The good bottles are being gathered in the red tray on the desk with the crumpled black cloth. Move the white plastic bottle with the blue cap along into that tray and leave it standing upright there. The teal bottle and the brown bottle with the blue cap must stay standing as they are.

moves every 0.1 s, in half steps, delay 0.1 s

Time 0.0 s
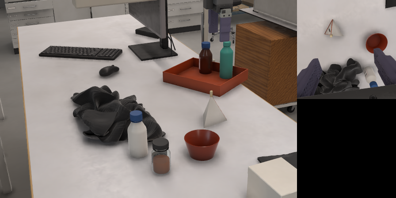C524 R548590550500600500516500401094e627505567

hold
R493506495
R482514488500500502500
R464530475499502506500
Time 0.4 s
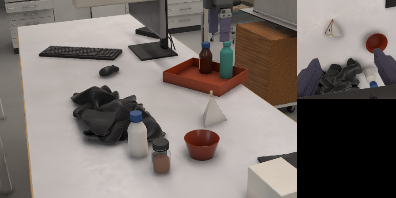C524 R548590550500600500516500401094e626505567

R448544466498502510500
R429558454497504518500
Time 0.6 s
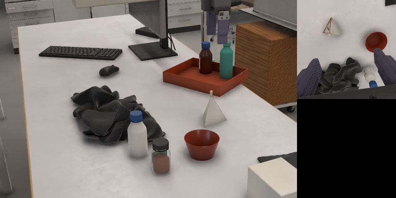C524 R546592548499600500516500401094e624506567

R413568445496506530500
R403572441495508538500
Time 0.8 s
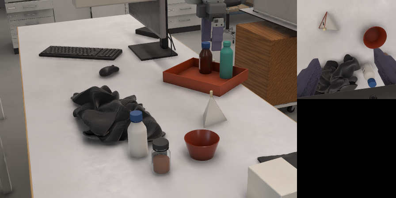C524 R540596545495600499515500401094e620509565

R402572438495510546500
R403568441495510548500
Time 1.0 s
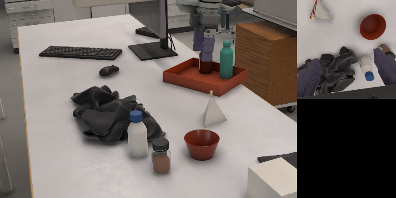C524 R532603540486599498513500401094e616512562

R405568441495510550500
R403568441495510548500
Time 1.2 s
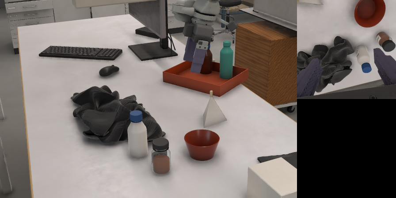C524 R524609535473596498510500400094e612515559

R403568441498508544500
R411564444499508536500
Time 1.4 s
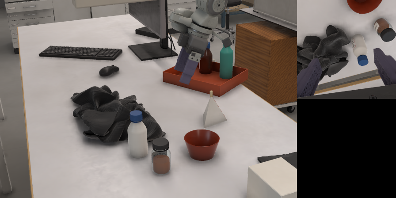C524 R516615530460592497506500400094e609519554

R422558450499506528500
R438546460499504518500
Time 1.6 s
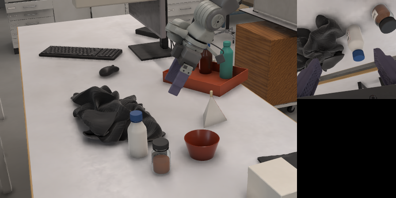C524 R507621525450587498504500400094e605525547

R453534471
R471522482501500506500
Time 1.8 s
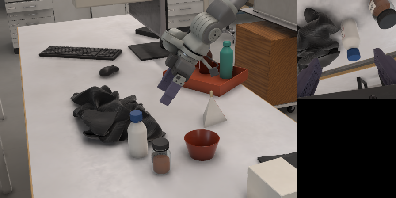C524 R502626521445583499502500400094e602530541

R485512491
hold
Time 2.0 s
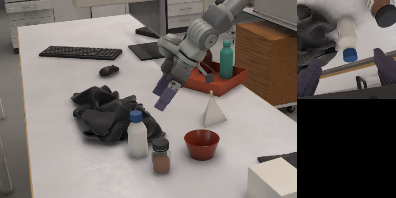C524 R498628519444583499502500400094e600534540

hold
hold
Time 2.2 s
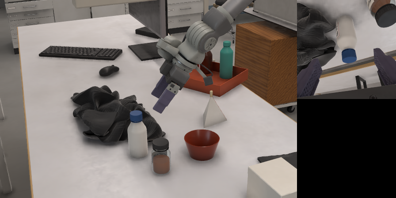C524 R498629519443582499502500400094e600535539

hold
R492510498
R482524499
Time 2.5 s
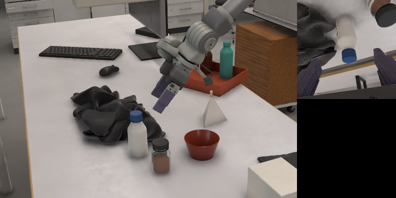C524 R498629519443582499502500400094e600535539

R468546498
R456560498
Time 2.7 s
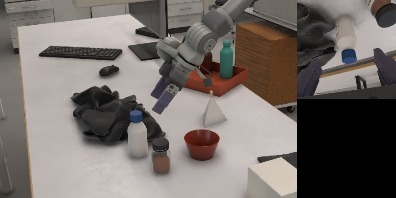C524 R497630518443582499502500400094e599536538

R451568499
R449570498
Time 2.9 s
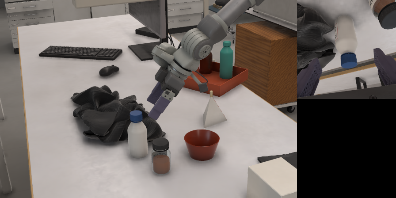C524 R493635518443582499502501400094e596542538

R456566498
R460558498
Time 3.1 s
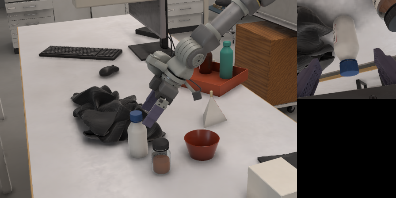C524 R489641518443582499502501400094e592548538

R465548500
R471540501498500502460
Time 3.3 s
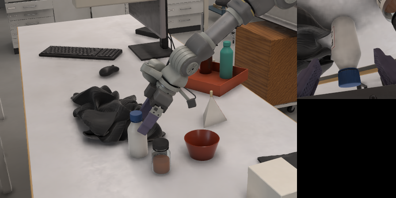C524 R485646518443582499502501400094e589555538

R480530500498500502460
R485522501498500500460
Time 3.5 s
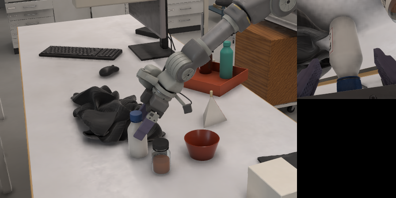C524 R482650518443582499502500400094e587560539

R492512500500500500500
R496506499500500500480
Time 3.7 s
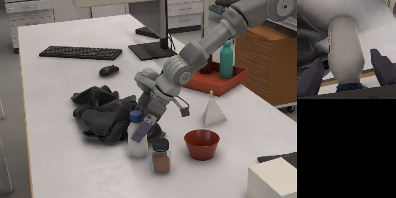C524 R481652518443582498502500400073e586563540

hold
hold
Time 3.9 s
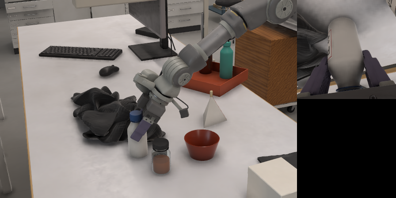C524 R480653518443582499502500400057e585565540

hold
hold
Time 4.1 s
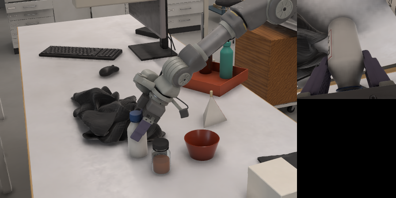C524 R480653518443582499502500400056e585565540

hold
hold
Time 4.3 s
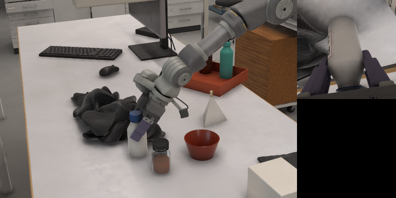C524 R480653518443582498502500400056e585565540

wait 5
R500484500
R500464500
R500434500
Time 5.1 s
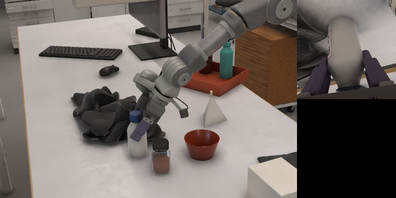C524 R480653518443582499502500400056e585564540

R504412503
R511402516
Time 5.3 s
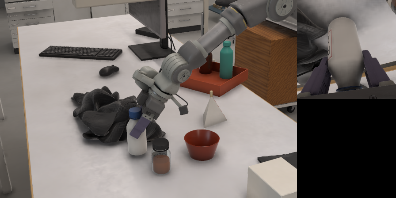C524 R480649518443582498502500400056e586562540

R520402532500502500500
R535404560500506500500
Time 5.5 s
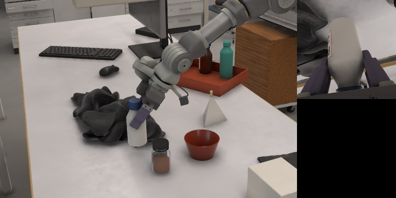C524 R481641518443582498503500400056e587556541

R552408581500508500500
R562422599500512500500
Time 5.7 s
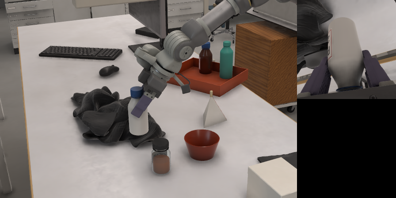C524 R483633522443582499501500400056e590548543

R568436611500514500500
R571454619502518498500
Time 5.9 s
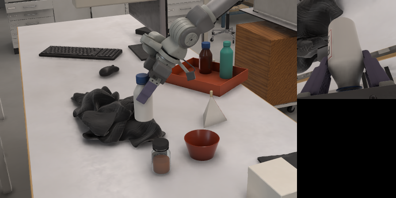C524 R488626530442582500499499400056e595538547

R574466624502518498500
R576476626502520498500
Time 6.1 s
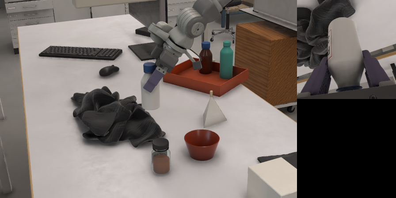C524 R493621540442582503494499400056e599530550

R578482627500522500500
R578488627500524500500
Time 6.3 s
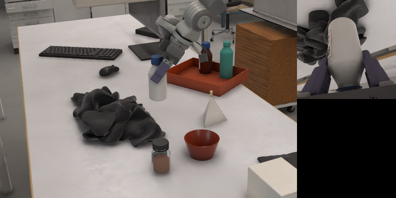C524 R500619550443582507488500401056e604524553

R578492627500524500500
R578498627500524498500
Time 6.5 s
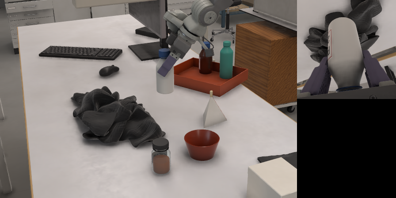C524 R506618561443582510482500402056e608520556

R578500627500526498500
R579504629500526498500
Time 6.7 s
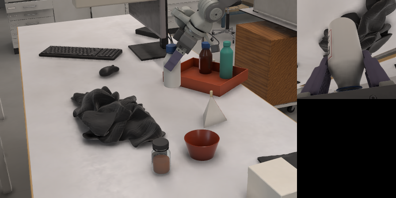C524 R512618572444582514475499403056e611516558

R578506625500524500500
R578510625500522500500
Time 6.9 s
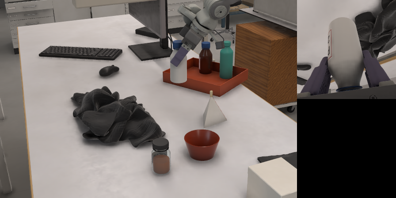C524 R519618583446582518468499405056e613514561

R578514625500522498500
R578518623500520498500
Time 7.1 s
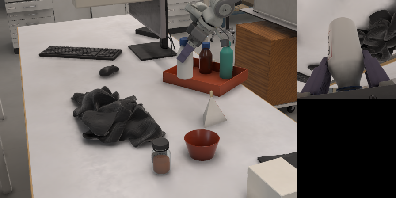C524 R525619593447582521462499408056e615512564

R579522621502518498500
R579526619502516500500
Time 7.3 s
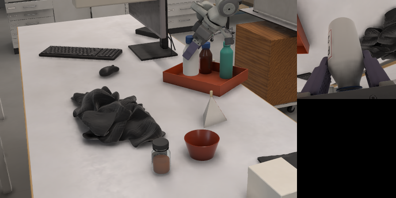C524 R532621604448582525456499410056e616511568

R577530619500514500500
R576536616500512500500
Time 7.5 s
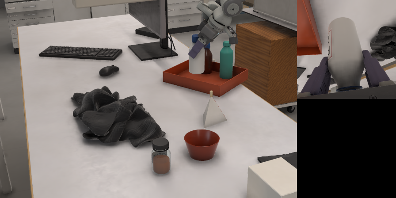C524 R538623614450582528452500412056e617510573

R574542614
R568548603e493520580
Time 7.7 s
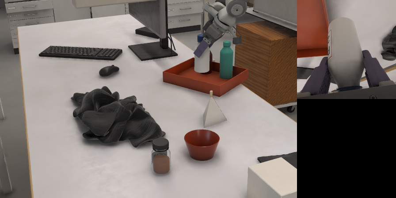C524 R545626624451582529448500414056e617511580

R562554591500502500500e487526577
R549556573e480532563
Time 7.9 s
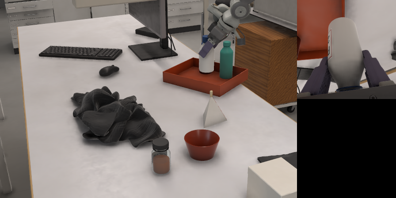C524 R551630634451582530447500415056e617512587

R538556556e476534550
R526548535e475532534
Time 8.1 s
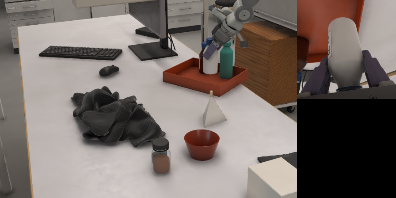C524 R555636641451582530447500415056e615515593

R516538521e477528522
R508522510e486518511
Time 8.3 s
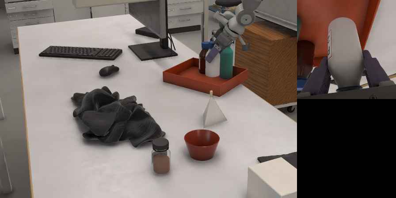C524 R558640645451582530447500415056e613518597

hold
hold
